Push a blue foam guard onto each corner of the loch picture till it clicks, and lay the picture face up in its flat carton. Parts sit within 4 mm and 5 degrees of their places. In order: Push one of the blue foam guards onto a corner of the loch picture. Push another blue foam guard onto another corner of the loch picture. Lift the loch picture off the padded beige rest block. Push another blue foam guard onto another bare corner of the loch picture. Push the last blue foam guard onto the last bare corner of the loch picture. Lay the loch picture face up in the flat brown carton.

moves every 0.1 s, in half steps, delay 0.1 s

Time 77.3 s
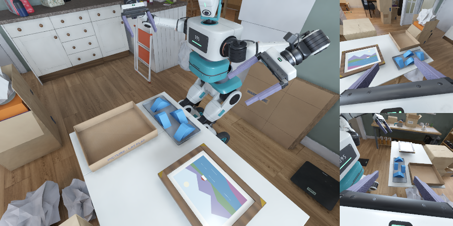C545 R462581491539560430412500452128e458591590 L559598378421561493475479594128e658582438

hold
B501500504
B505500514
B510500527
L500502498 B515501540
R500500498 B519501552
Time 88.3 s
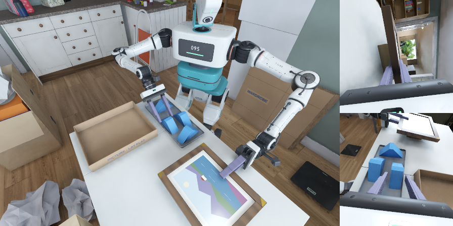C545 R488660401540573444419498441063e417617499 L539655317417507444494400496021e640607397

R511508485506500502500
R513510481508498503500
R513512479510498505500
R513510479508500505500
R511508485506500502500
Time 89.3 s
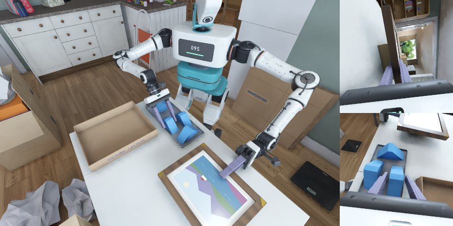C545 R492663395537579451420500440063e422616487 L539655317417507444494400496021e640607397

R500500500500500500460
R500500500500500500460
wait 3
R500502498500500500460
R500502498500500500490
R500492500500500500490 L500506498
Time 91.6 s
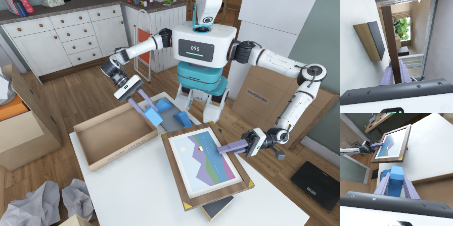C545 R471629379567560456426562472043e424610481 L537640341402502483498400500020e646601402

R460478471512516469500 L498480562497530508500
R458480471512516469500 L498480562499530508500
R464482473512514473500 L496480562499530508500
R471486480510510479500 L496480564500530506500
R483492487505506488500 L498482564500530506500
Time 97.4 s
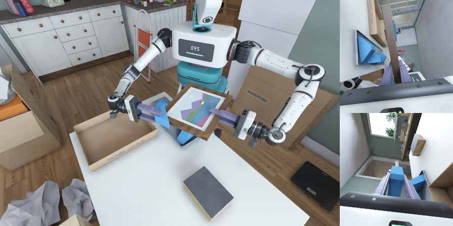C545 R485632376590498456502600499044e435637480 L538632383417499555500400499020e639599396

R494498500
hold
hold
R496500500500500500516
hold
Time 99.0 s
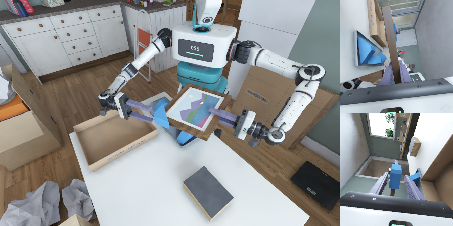C545 R470633383589502454498600500060e429634487 L537632383416499555501400499020e639599397

R476506524510512523500e460472551 L498494500
R482506523514514527500 L496494498
R484506523516514527500 L494492496504498504500
R485504521516514529500 L493490491504496504500
R485504521516514529500 L491490489502494506500
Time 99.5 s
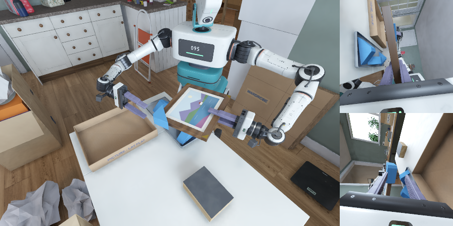C545 R465634389578530445475595515063e419625500 L536631382415499553500400499020e639599396

R484504523516514529500 L489490487502494506500
R486506525516516529500 L487490485504494504500
R488506525514516529500 L483488483504492504500
R490506527514514529500 L481488481504492504500
R494506530516514529500 L479488479504490506500
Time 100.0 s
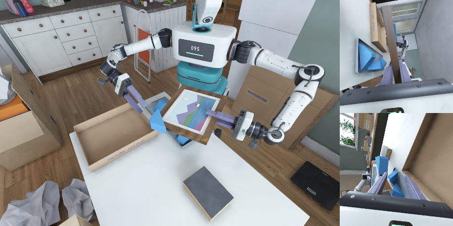C545 R461636397555559441452580536063e414612509 L531630377411499546500400499020e638599396

R500508530516514529500 L476486474502488506500
R508508533516514529500 L474486472502488504500
R511510537516516527500 L472484470502488504500
R515510539516516527500 L474484470504488506500
R521510540516514529500 L476484472504488506500
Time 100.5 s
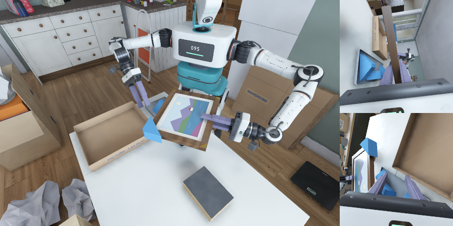C545 R463638405530578445440561552063e413603509 L525627369407499536500400499020e636599394

R527512540516514529500 L476486474502490504500
R531514542516516529500 L478486476502490504500
R533512546518516529500 L481486481502492506500
R535512547518516527500e521460433 L485488483502494506500
R537512547516516527500 L485490483502494506500
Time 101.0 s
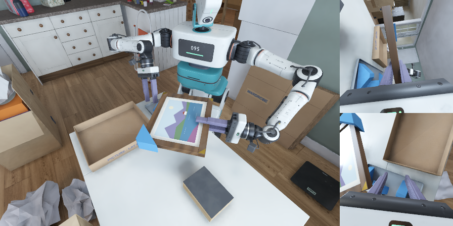C545 R472642418496590457436531570063e416594496 L519626362404500527500400498020e634598393

R537512549516514529500 L487490487502494506500
R537510549516514529500 L491490489502494506500
R537508547516516529500e562446412 L492490493
R531514540514514525500e567436426 L494492496500498506500e496492498
R520524529511510519500e558452448 L498492498e496490498
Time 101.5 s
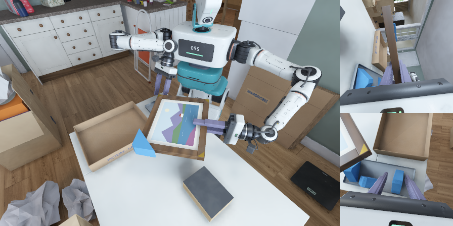C545 R481645429469591470441506581063e431581473 L516625359403499523500400499020e632598392

R509532519507506511500e534476470 L498492498e500498500
R500532506504502504500 Le502504500
R496524498
hold
R500502500
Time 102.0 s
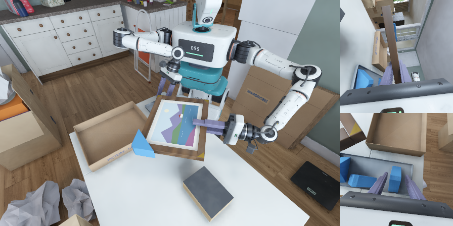C545 R481652431464590474443500582063e435580469 L516625359403499523500400499020e632597392

hold
hold
R502516498500502500500
R502534498500504500500
R500542498
R498542498
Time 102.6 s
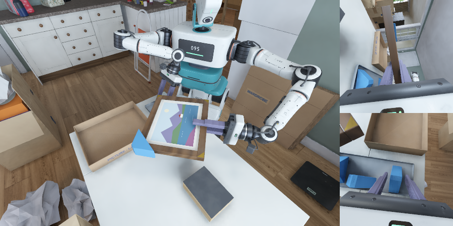C545 R482657431463590475444500583063e435583467 L516625359403500523500400499020e632597392

R498536500
R498526500
hold
R500502500
hold
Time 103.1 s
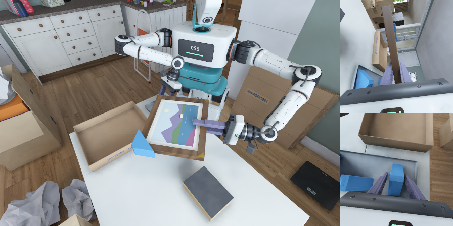C545 R481664430464590475444500583063e435587466 L516625359403499523500400499020e632597392

R500500502500500500460 L500494502
R500500502500500500460
R500500500500500500460
R502498500
R502498502500500500460
R500498502500500500490
R500490500500500500490
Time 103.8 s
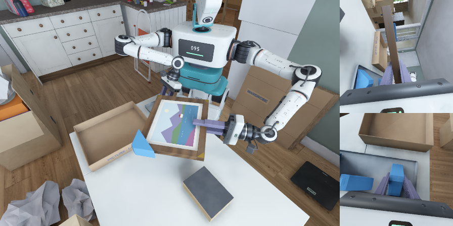C545 R481664430464590475444500583043e435587466 L516625359403499523500400499020e632597392

R500474500500500500490
R498454500
R496436500
R489426491496498496500e482456535
R473428482491496491500e464468556
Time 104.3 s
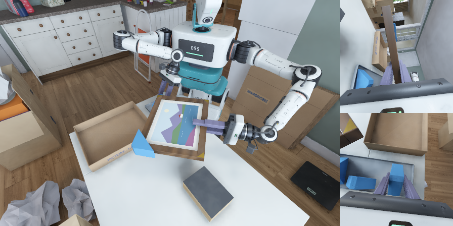C545 R480650429465590474444502583043e433579471 L516625359403499523500400499020e632597392

R454436473485492487500e444490580 L498492502502498506500
R439442462479490481500e433508606 L492492501502496506500
R429444455478488476500 L484488499500494504500
R425444453476488476500 L476486498500492504500
R423446453474488476500 L464482496502486506500
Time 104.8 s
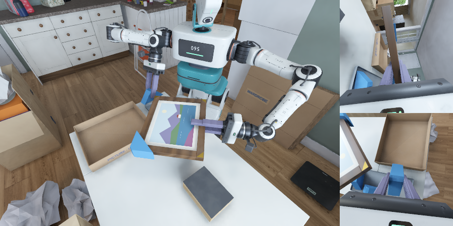C545 R463634419486588455439528574043e417582499 L513624358402500518500400499020e632597392

R421448452473488478500 L454480497502482506500
R421450452474488476500 L446476494502480506500
R423450453474488476500 L438472494502478506500
R421452452474488476500 L436474494500478506500
R421456452474488476500 L442476494500480506500
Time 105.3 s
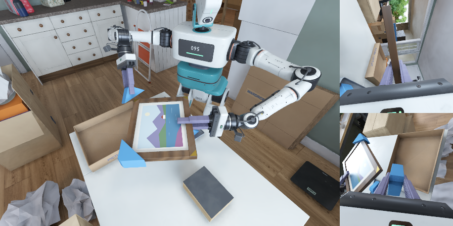C545 R439619404514573434443561555043e413592518 L496618356400500492500400499020e630599391

R419456452472488476500e499516518 L452480497500484506500
R419456454471488478500e498518498 L462482499500488506500
R429458461475490480500e499520486 L474482500497494508500
R448472470483492485500 L484484501497496508500
R467482482489496491500 L492492499
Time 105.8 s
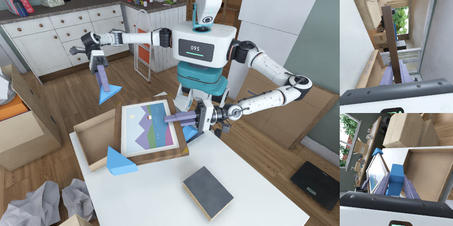C545 R422610394533555423451580536043e412596516 L488616355402500482500400498020e626609390

R488492493494498496500
hold
R502498500 L500490500498500506500
hold
L500492500
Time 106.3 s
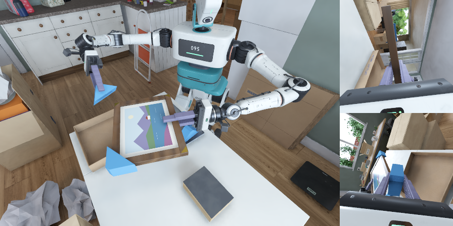C545 R420609393534552422453581533043e412597515 L487616355402500482500400499020e625609389

hold
L502492500498500506500
L502492500
hold
R502500502
hold
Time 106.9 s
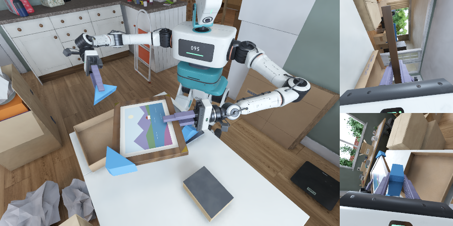C545 R420609393534552422452581534043e412597515 L487616355402500482500400499020e625609390

hold
R508502495496500494508
R517508487491500487500
R525516480485498479500
R530518474482498473500
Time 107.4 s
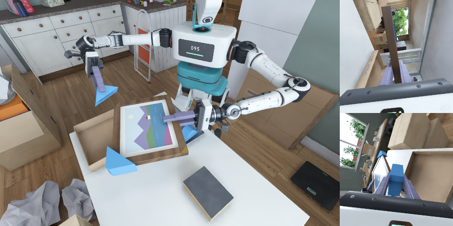C545 R423610391538546420458586530043e412601515 L487616355402500482500400499020e625609390

R530518472482500473500
R530514476484500477500
R525508482489500483500
R519506487493500487500
R510506495495500492500
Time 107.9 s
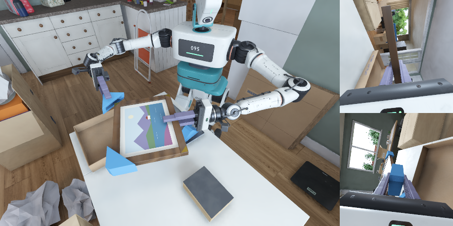C545 R430614384546526415477596517044e413610514 L487616355402500482500400499020e625609390

R504508498495500492500
R502508500493500491500
R502508500491500489500
R504506498491500485500
R506504498489500483500
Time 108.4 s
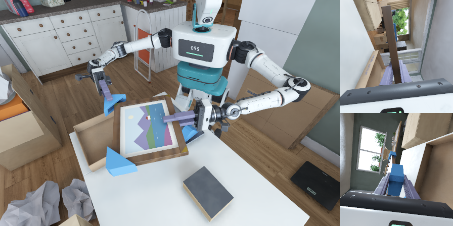C545 R431617383548514414488599510044e414616515 L487616355402501481499400499020e625609389

R510502497489500485500 L500492500499500510500
R513500493491500487500
R517498489493500489500
R521498487495500492500
R525498486
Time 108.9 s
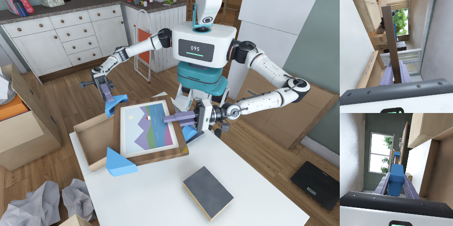C545 R434617381549502413500600502044e416623513 L488616355402500481500400499020e625610390

R527498484498500498500
R523498486
R519500489
R513500493 L500490500
R514498495
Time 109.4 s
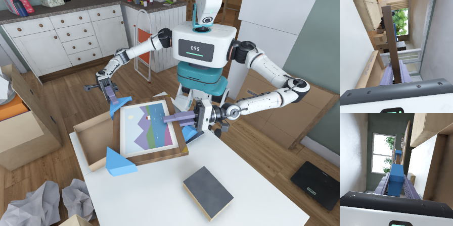C545 R440617377549500413502600501044e417624511 L488616355402500481501400499020e626610390

hold
hold
R510500499500500500508
hold
hold
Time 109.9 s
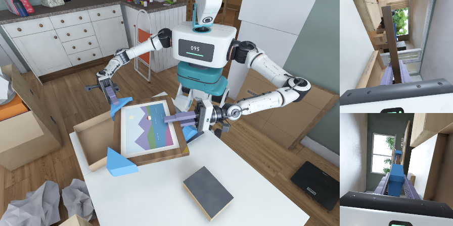C545 R440617377548500413502600501044e417624510 L488616355402500481500400499020e626609390

hold
R508498501
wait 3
R502498504
R495498508
R495500508
hold
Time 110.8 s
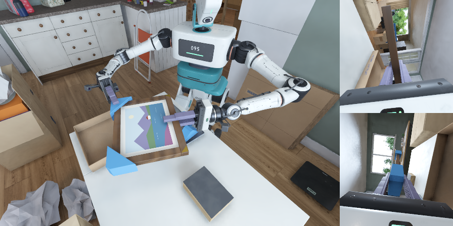C545 R439617378548500412502600501044e417624511 L487616355402500482500400499020e625610390

hold
hold
R500498502500498500516
hold
hold
hold
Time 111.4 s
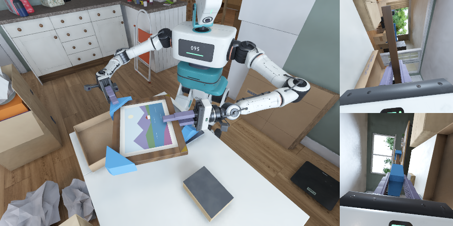C545 R439617378549500413502600501056e417624511 L487616355402500481501400499020e625610390

hold
hold
R500498504
R493498516
R484500533
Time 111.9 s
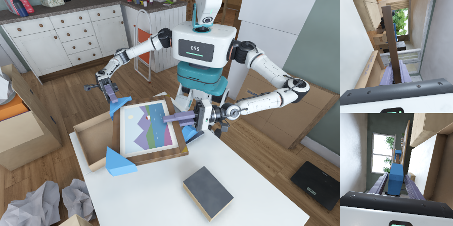C545 R438617379549500413502600501060e416624512 L487616355402499481501400499020e625611390

R474500550
R474498560498502500500
R500498552498508500500
R532498536500514500500
R567498521500520500500
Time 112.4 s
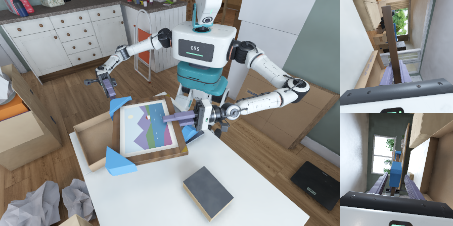C545 R436617392545499411502600500060e416622528 L487616355402499481501400499020e625611390

R590498508500526500500
R594494503500526500500
R586492500500524500500e485450479
R569496485500520500500e489472451
R553504464502514500480
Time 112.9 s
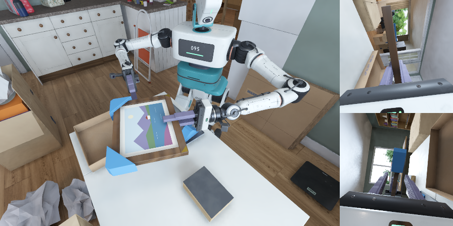C545 R460616392522499402502600500060e413613526 L487616355402499481501400499020e625611390

R536502442500508500500
R523500429
R515500423
R513498423
R513498435
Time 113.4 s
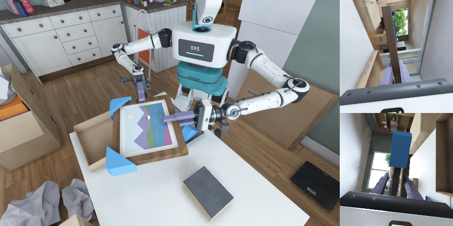C545 R467616375519500402502600500040e416615503 L487616355402499481501400499020e625611390

R509498451
R504498472
hold
hold
R500500502500500500460
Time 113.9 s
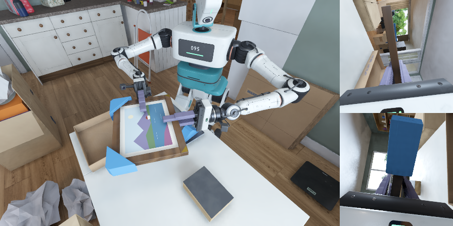C545 R468616366519500402502600500040e417615497 L487616355402499481501400499020e625611390

hold
hold
hold
hold
hold
hold
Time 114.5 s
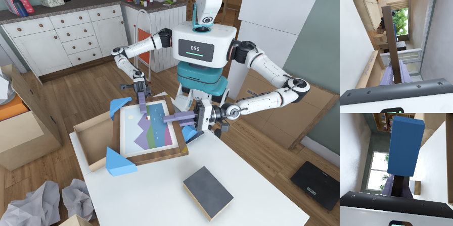C545 R468616366519500402502600500020e417615497 L487616355402500481500400500020e625610390

hold
L500494500500502500530
hold
R502498502500500504500
R502498500
hold
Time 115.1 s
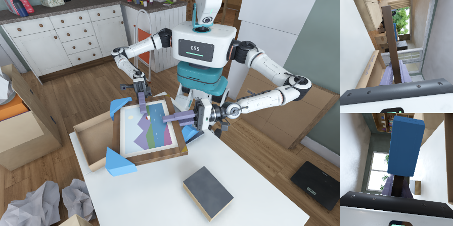C545 R468617366518500402503600501020e417615497 L487616355402501482499400499024e625607389

hold
hold
hold
L506504500
L520504503
